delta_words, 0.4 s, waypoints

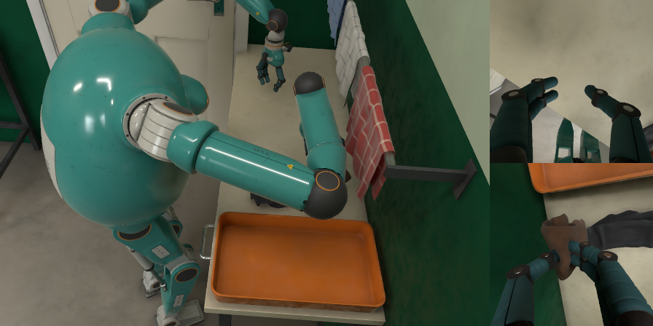R 247 798 789, 31 95 -2, -95 32 8, 7, tips 0 -22 145, 12 2 145, -12 2 146. L 128 870 1214, 1 100 -1, 60 -1 -80, 40, tips 0 29 146, 12 -28 146, -12 -28 147. Base. Camera 1760, 3 72 69, 100 -4 0

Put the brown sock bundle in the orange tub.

R right 23 down 5 near 154 tipright 3 close 7t500522491i500485492m500485491 L right 0 open 1t500500500i500500500m500500500 B500500500
